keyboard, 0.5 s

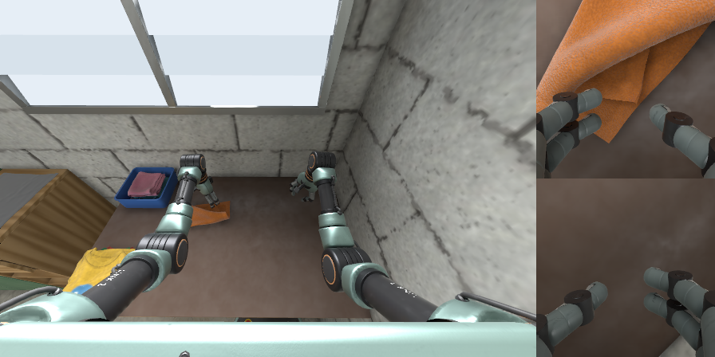R 138 651 446, -17 98 10, -69 -19 70, 29, tips 0 -24 146, 12 23 147, -12 23 147. L -266 699 451, 3 100 -3, -67 4 74, 39, tips 0 29 146, 12 -27 147, -12 -28 147. Base. Head 0 50. Camera 768, 0 77 64, 100 0 0

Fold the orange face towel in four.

L> f11 w2 e20 l1 x1
